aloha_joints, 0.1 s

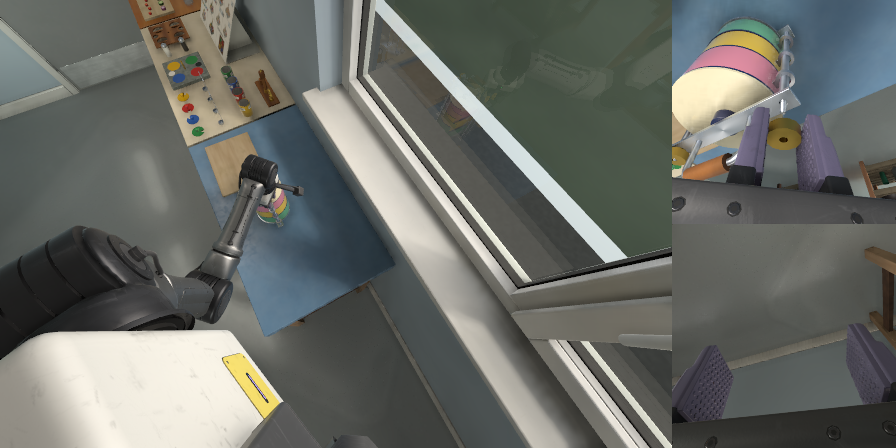R joints -36 29 -95 93 -41 -72 135, -288 -110 166, 0 0 -100, 42 91 0, 94. L joints -6 7 29 104 2 -102 91, 305 469 231, -7 12 -99, -87 -49 0, 26. Torso joints 678. Base. Head 46 69. Camera 198 41 1002, 25 26 -93, 72 -69 0
[-0.105, 0.129, 0.508, 1.810, 0.028, -1.781, 1.591, 0.27, -0.633, 0.503, -1.652, 1.616, -0.713, -1.263, 2.357, 1.00, 0.678, 0.000, 0.000, 0.000, 0.809, 1.201]

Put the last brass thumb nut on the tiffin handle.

[-0.105, 0.130, 0.507, 1.808, 0.022, -1.780, 1.595, 0.00, -0.634, 0.503, -1.652, 1.616, -0.713, -1.263, 2.357, 1.00, 0.678, 0.000, 0.000, 0.000, 0.809, 1.201]
